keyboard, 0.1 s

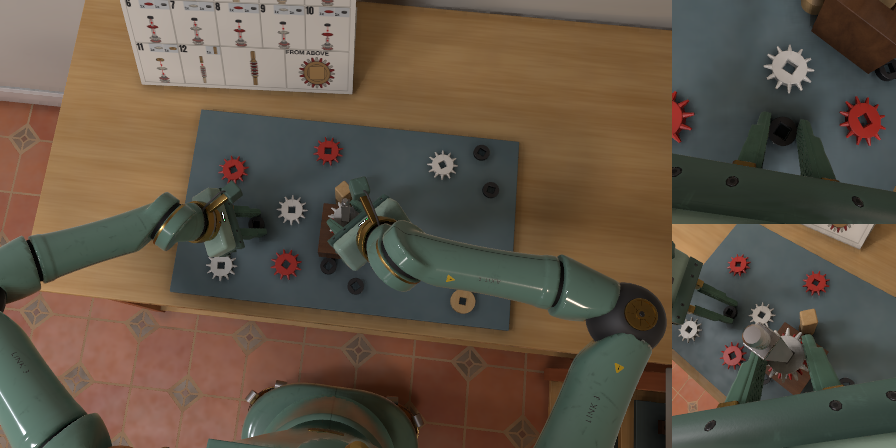R -2 958 228, -36 82 45, 76 -2 65, 39. L -169 1096 248, 55 82 17, 31 -1 -95, 29. Base. Camera 1125, -2 98 22, 100 2 0

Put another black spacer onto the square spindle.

R> a1 f1 x39 L> r1 x29
